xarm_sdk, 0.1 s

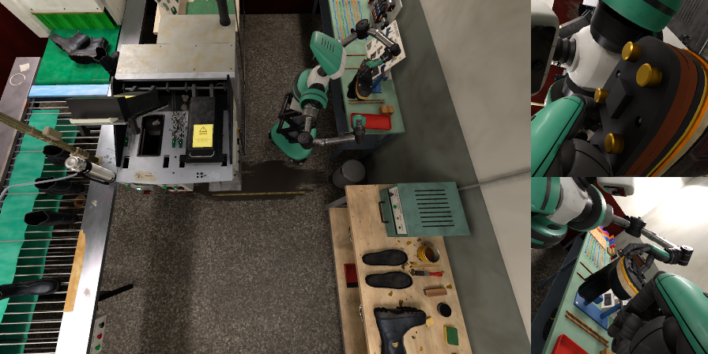R 336 -308 1230, 14 47 -87, -26 87 42, 0, tips 21 44 80, 17 48 124, 6 44 74, -10 40 66, -22 39 60. L 344 86 1218, 3 -43 -90, 99 14 -3, 81, tips 17 -2 125, 22 -97 125, 5 -98 126, -11 -100 122, -27 -92 108. Base. Camera -19 -1181 2448, -7 26 -96, 95 30 1
right.set_servo_cartesian([335.9, -307.6, 1230.0, 154.2, 14.1, -169.9])
right.set_gripper_position(0)
right.move_thumb(21.0, 43.8, 80.3)
right.move_index(17.2, 47.5, 124.4)
right.move_middle(6.3, 43.8, 74.5)
right.move_ring(-9.9, 39.9, 66.2)
right.move_little(-21.8, 38.8, 60.0)
left.set_servo_cartesian([343.7, 85.6, 1217.8, -178.2, 25.6, 98.6])
left.set_gripper_position(716)
left.move_thumb(16.5, -1.5, 124.7)
left.move_index(21.9, -96.5, 125.2)
left.move_middle(5.3, -98.2, 125.6)
left.move_ring(-10.6, -100.3, 121.7)
left.move_little(-27.2, -92.2, 108.1)
base.move(0.0, 0.0, 0.0)

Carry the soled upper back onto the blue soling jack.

right.set_servo_cartesian([334.9, -307.7, 1230.3, 154.2, 14.2, -169.9])
right.move_thumb(21.8, 43.9, 80.3)
right.move_index(17.1, 47.2, 124.7)
right.move_middle(6.3, 43.8, 74.4)
right.move_little(-22.3, 38.9, 60.1)
left.set_servo_cartesian([348.5, 101.5, 1219.5, -178.2, 25.6, 103.1])
left.set_gripper_position(582)
left.move_thumb(15.2, -56.4, 112.8)
left.move_index(20.6, -67.0, 125.9)
left.move_middle(4.7, -79.8, 124.4)
left.move_ring(-10.4, -94.0, 122.7)
left.move_little(-28.1, -94.2, 107.1)
base.move(0.0, 0.1, 0.0)
